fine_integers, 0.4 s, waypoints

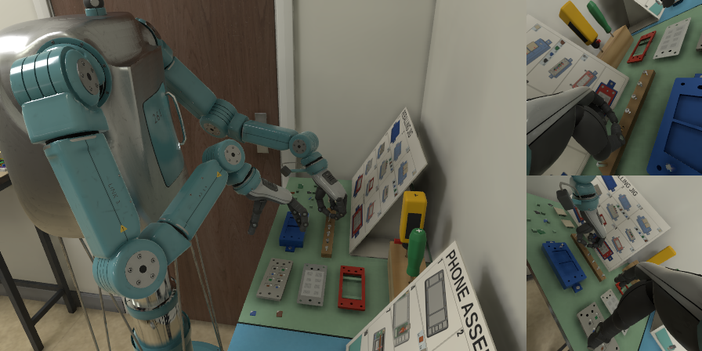R 357 -81 118, 0 0 -100, 100 9 0, 96, tips 15 -12 123, 21 106 124, 4 106 125. L 519 78 27, 0 0 -100, -71 70 0, 0, tips 18 -36 105, 19 -53 108, 7 -44 69. Base. Camera 328 -820 624, 1 89 -45, 100 -4 -6
35723,-8078,11786,21238,23127,3,9600,1504,-1205,12307,2121,10564,12425,405,10633,12532,51914,7815,2728,-12104,28974,4,0,1777,-3634,10511,1946,-5301,10762,676,-4370,6872,0,0,0

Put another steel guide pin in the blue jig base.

35636,-8125,11800,21236,23125,4,9600,1500,-1198,12309,2123,10560,12426,402,10630,12534,48843,5926,6728,-11998,29013,-127,0,1802,-4061,10307,2034,-4730,10549,677,-4373,6389,-46,-49,-5
